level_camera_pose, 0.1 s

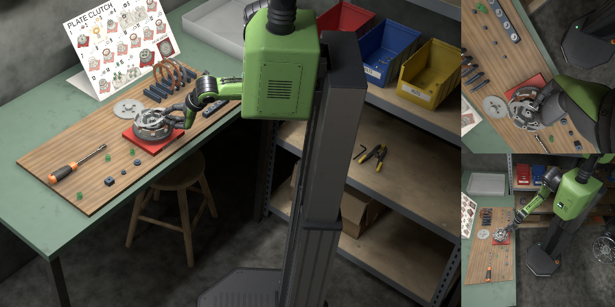R -160 1349 1594, -89 34 29, 35 94 -4, 3, tips 15 37 124, 23 56 125, 5 55 124, -10 43 56. Base. Camera 2317, 3 69 73, 100 -4 0
R460837648411534529535594496003t500500500i500500500m500500500r500500500 B500500500

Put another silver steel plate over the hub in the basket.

R468837646411536527536593495005i500499500m499505501
